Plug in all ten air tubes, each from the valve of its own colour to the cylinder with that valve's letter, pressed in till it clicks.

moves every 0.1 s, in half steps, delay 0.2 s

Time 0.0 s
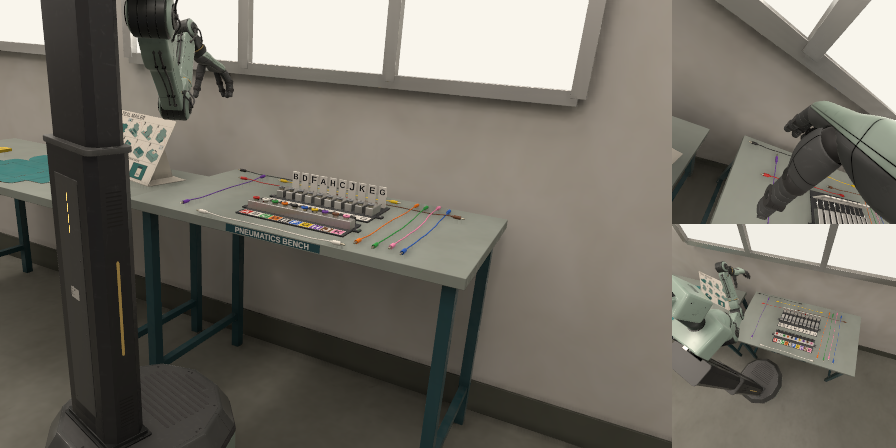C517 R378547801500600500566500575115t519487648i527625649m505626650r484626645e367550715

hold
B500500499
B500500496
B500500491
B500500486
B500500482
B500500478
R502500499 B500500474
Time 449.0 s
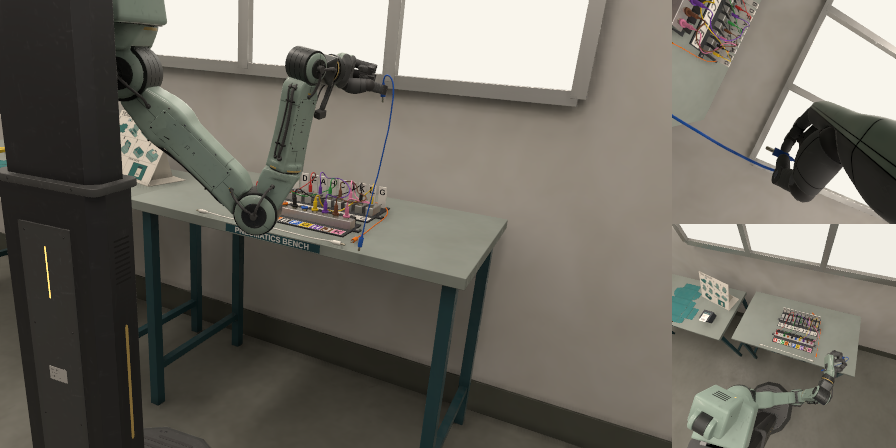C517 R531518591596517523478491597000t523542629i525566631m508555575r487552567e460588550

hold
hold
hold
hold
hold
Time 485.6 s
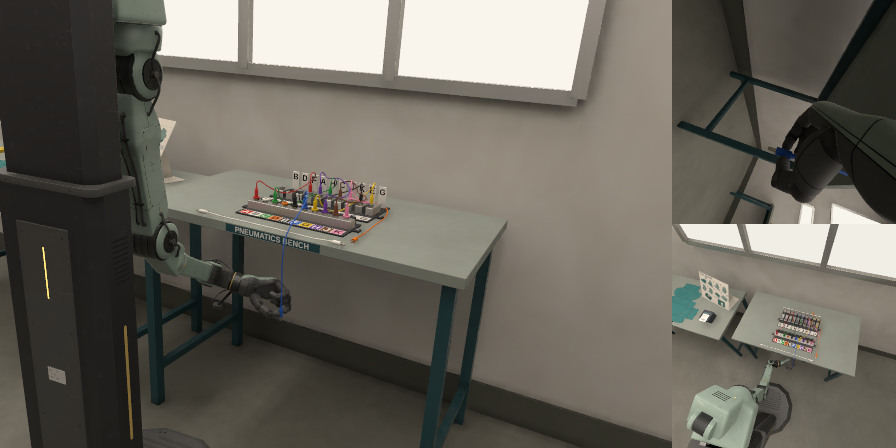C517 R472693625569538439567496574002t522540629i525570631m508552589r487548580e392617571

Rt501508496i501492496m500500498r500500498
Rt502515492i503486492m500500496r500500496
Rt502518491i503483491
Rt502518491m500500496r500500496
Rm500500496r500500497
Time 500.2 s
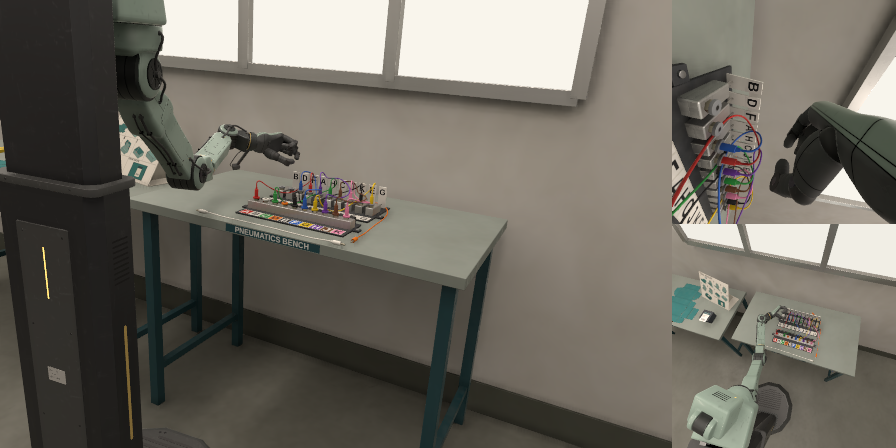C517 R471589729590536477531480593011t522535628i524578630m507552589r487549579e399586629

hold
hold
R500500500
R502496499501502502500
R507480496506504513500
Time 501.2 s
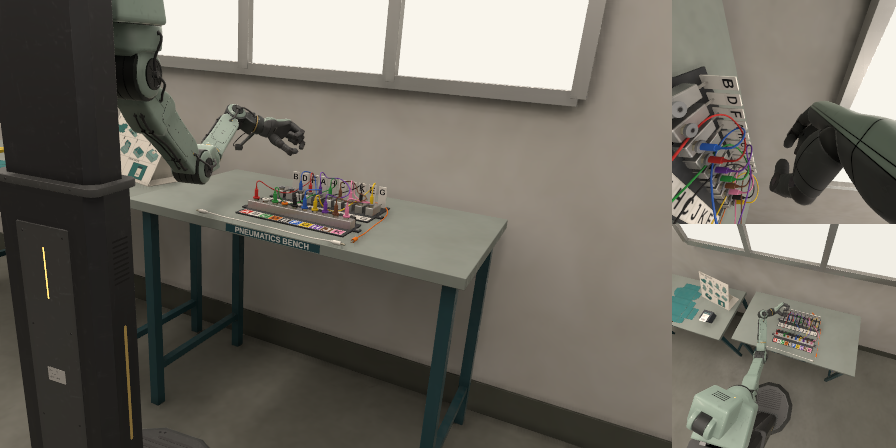C517 R478584725576560476545477587011t522535628i524578630m507552589r487549579e405582632

R594518453524516542500
R597520451524516539500
R599524447524514539500
R598526445525514541500
R592528447525514541500
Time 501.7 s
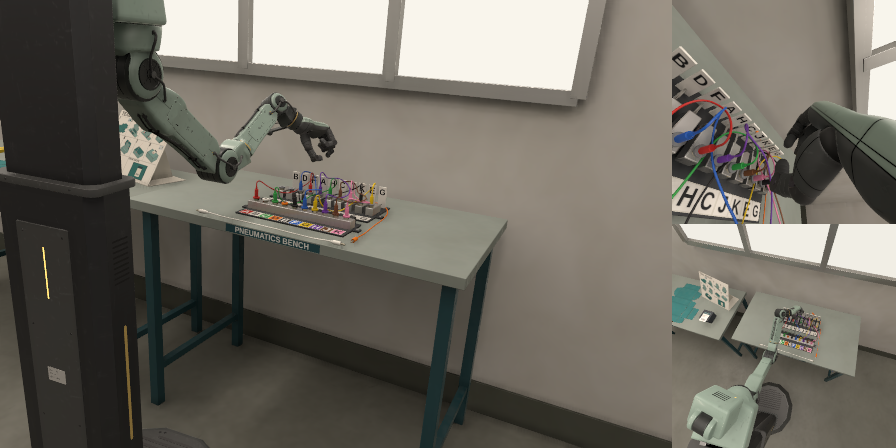C517 R502590713544589485565480574011t522535628i524578630m507552589r487549579e425580627

R586526449525514541500
R579522453525514541500
R571520459525512541500
R562520463526512538500
R552516470522510533500
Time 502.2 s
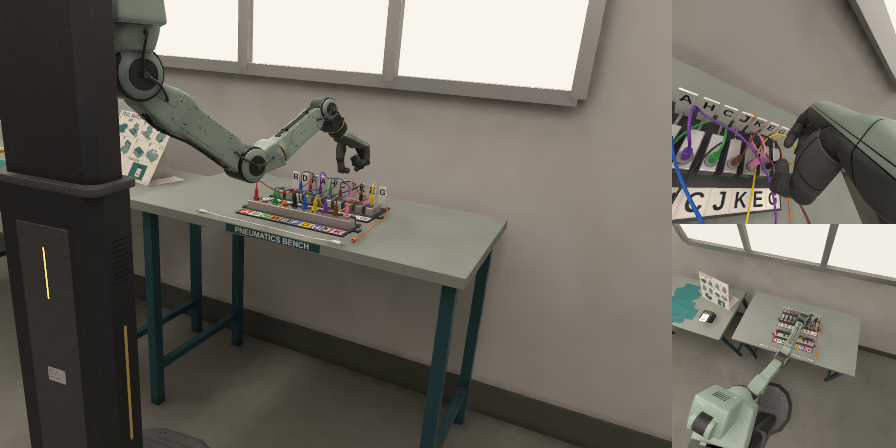C517 R524598700504600505579494561011t522535628i524578630m507552589r487549579e446574617

R529508483512506518500
hold
R496500501500500500500
hold
hold
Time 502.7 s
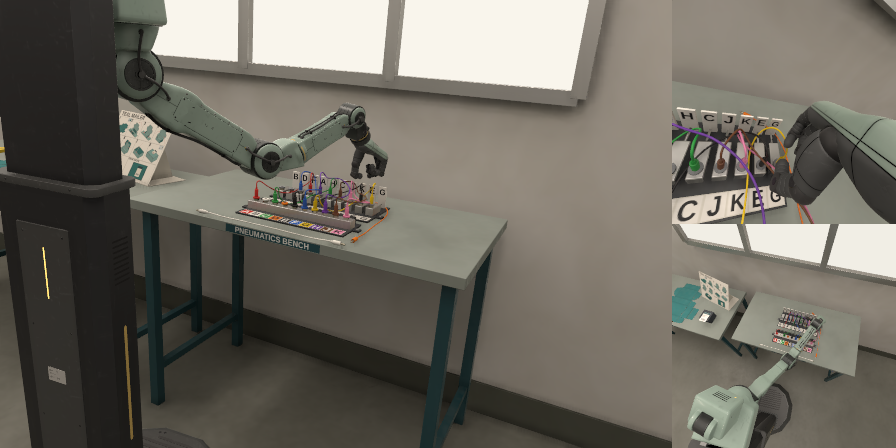C517 R530600696489598516583500556011t522535628i524578630m507552589r487549579e453571613

R502502499
hold
B503500500
B512500500
B525500500
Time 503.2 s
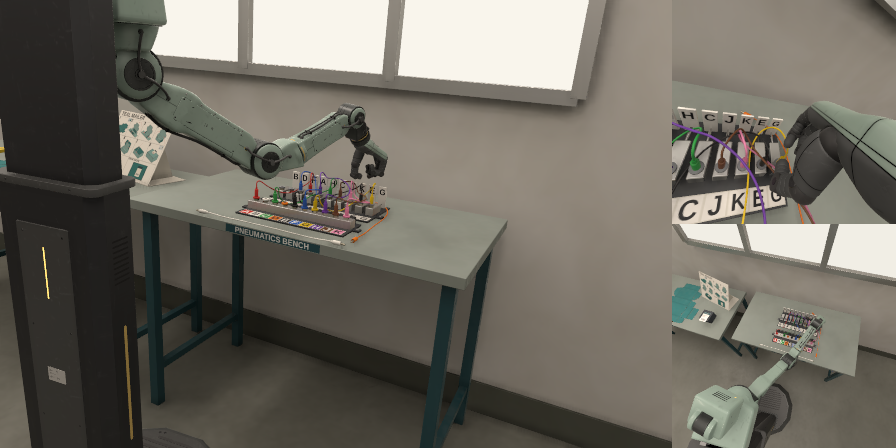C517 R530600697489598516583500556011t522535628i524578630m507552589r487549579e453571613

B537500500
B545500499
B550500499
B552500499
B551500500
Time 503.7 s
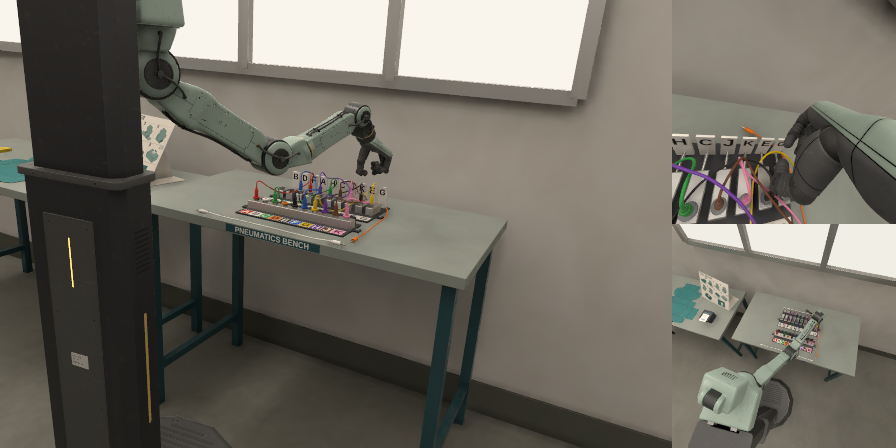C517 R538600716489598516583500556011t522535628i524578630m507552589r487549579e460571632

B545500500
B536500500
B526500500
B513500500
hold
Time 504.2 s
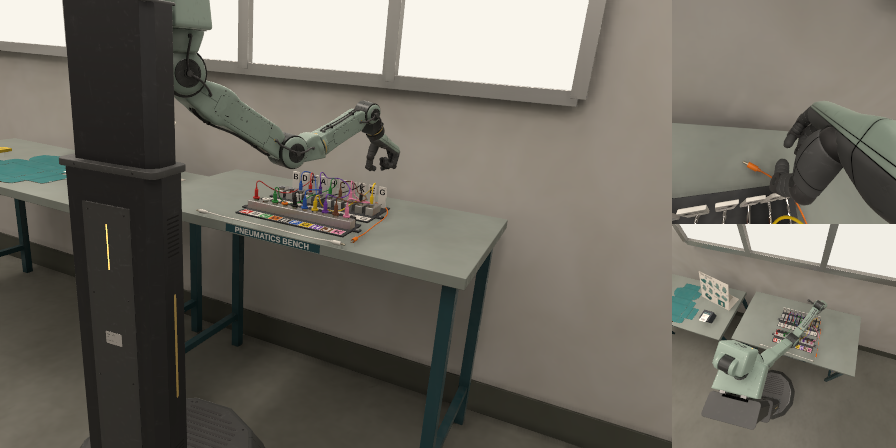C517 R546601738489598515583501556011t522535628i524578630m507552589r487549579e468571654

hold
hold
hold
hold
R500508500
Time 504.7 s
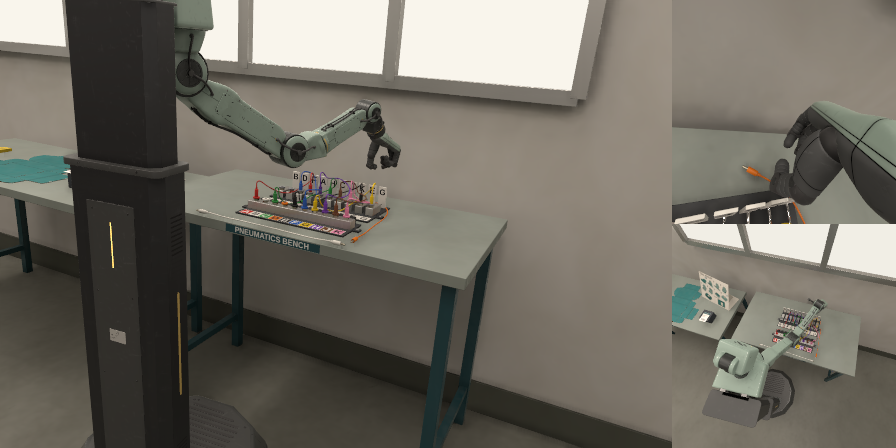C517 R546600738489598516583500556011t522535628i524578630m507552589r487549579e468571654

R499514498
R500522500
R501528504498500501500
R500534507
R502538506498502501500
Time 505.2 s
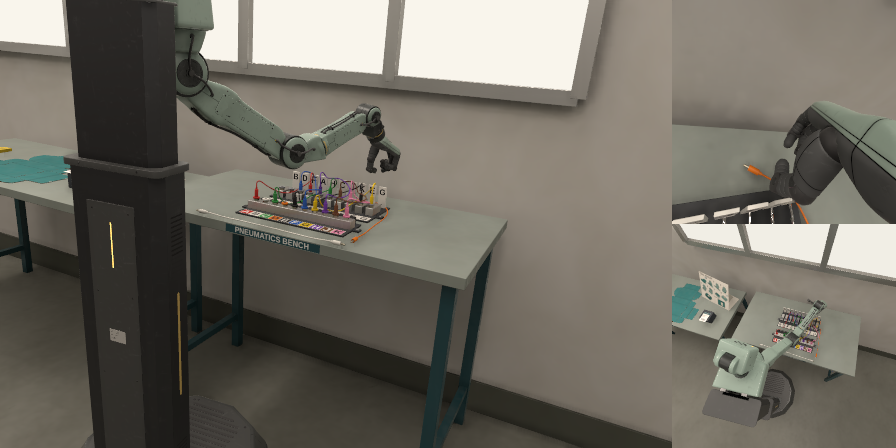C517 R546605738488598515583501556011t522535628i524578630m507552589r487549579e468572654

R502540506
R502538506
R499538503502498499500
R497536499503498498500
R498526497
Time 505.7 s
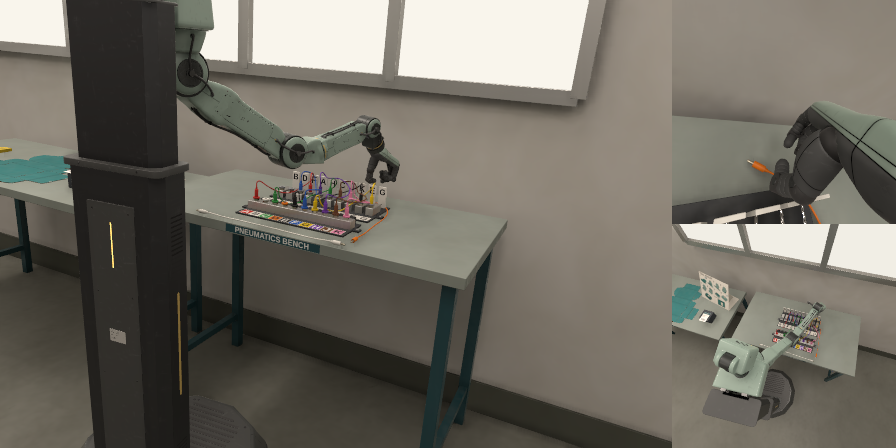C517 R546617740488598515583502556011t522535628i524578630m507552589r487549579e467572654

R498514497
R499508498
R499506498
hold
Rt500500501
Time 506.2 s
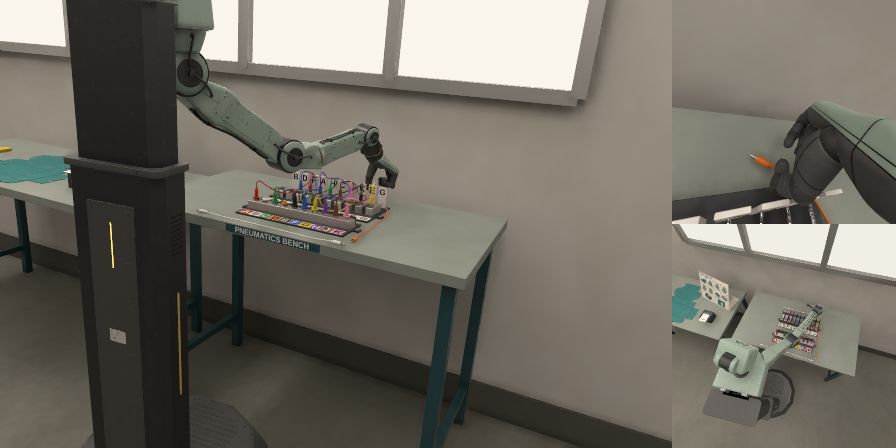C517 R546620739489598516583501556011t522535628i524578630m507552589r487549579e466575653

hold
hold
R496518505501500497500
R492536510t499499500
R489544512
R488544511
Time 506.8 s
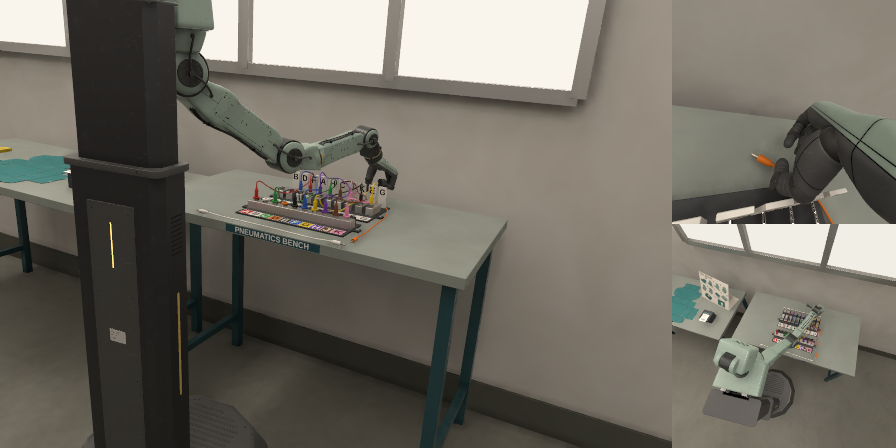C517 R545624740489598515583500556010t523536629i524578630m507552589r487549579e466575654

R487550506503498498500
R491536504
R494520502t500502499i500498499
R496512501t501505498i501494498m501500497r500500497
R499508498t501510496i502490496m501500496r500500496
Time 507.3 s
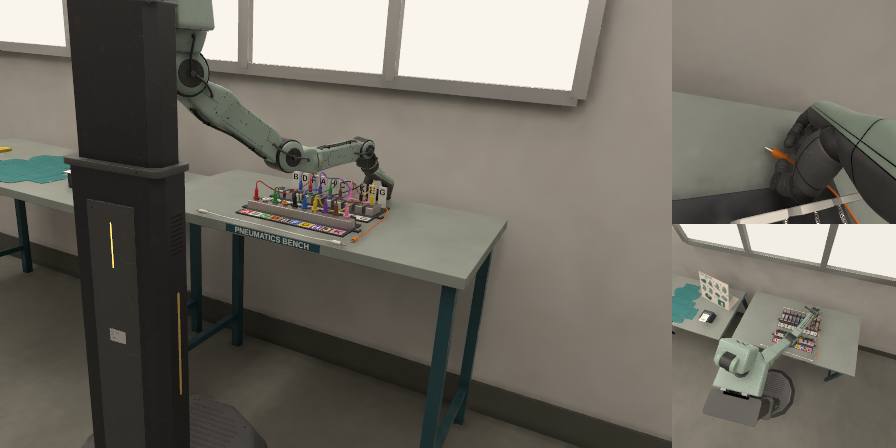C517 R543633743489598515582500557010t522536629i524578630m507552589r487549579e464575655

Rt501515493i502485493
R500504500t501515494i502487494m500500496r500500497
Rm500500496r500500497
Rt500513494i502488495m500500496r500500497
R500500500t501513494i503487494m500500496r500501497
